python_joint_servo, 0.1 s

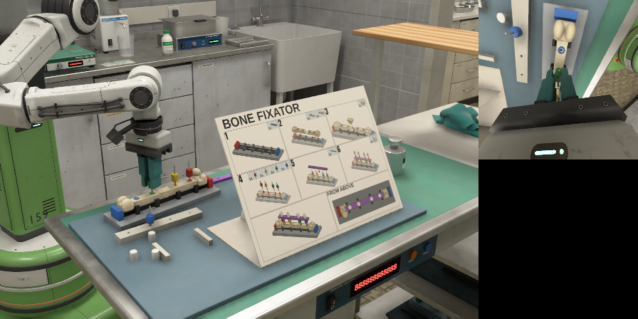R joints 71 69 -97 120 -112 94 127, 672 -48 87, 1 0 -100, -98 -21 -1, 15. Torso joints 474. Base. Camera 1583 -734 599, -63 68 -38, 73 68 0
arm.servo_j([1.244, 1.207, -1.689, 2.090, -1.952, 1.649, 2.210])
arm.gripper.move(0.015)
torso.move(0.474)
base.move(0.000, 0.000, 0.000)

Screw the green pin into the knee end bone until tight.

arm.servo_j([1.256, 1.136, -1.646, 2.090, -1.995, 1.722, 2.648])
arm.gripper.move(0.000)
